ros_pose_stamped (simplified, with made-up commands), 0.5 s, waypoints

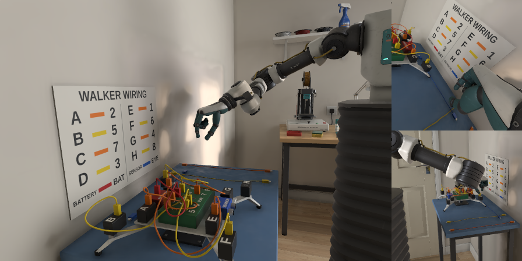R 433 -515 172, 29 -15 -94, 79 -52 33, 8, tips 16 30 124, 15 64 126, 7 43 74, -10 40 66, -22 39 59. Base. Camera 1059 5 324, -74 -65 -16, -66 75 -4
pose: {position: {x: 0.4331, y: -0.5154, z: 0.1716}, orientation: {x: 0.866, y: 0.472, z: 0.093, w: 0.138}}
gripper: {position: 0.0084}
thumb: {thumb_x: 0.0156, thumb_y: 0.0302, thumb_z: 0.1238}
index: {index_x: 0.0151, index_y: 0.0639, index_z: 0.1257}
middle: {middle_x: 0.0066, middle_y: 0.0432, middle_z: 0.0743}
ring: {ring_x: -0.0096, ring_y: 0.0402, ring_z: 0.0656}
little: {little_x: -0.0217, little_y: 0.0387, little_z: 0.0590}
base: {forward: 0.0000, left: 0.0000, turn_left: 0.000}

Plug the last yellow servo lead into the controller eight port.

pose: {position: {x: 0.4391, y: -0.5144, z: 0.1690}, orientation: {x: 0.866, y: 0.472, z: 0.090, w: 0.137}}
gripper: {position: 0.0082}
thumb: {thumb_x: 0.0154, thumb_y: 0.0300, thumb_z: 0.1239}
index: {index_x: 0.0149, index_y: 0.0636, index_z: 0.1256}
middle: {middle_x: 0.0065, middle_y: 0.0433, middle_z: 0.0745}
ring: {ring_x: -0.0097, ring_y: 0.0402, ring_z: 0.0657}
little: {little_x: -0.0215, little_y: 0.0389, little_z: 0.0586}
base: {forward: 0.0001, left: 0.0001, turn_left: 0.001}
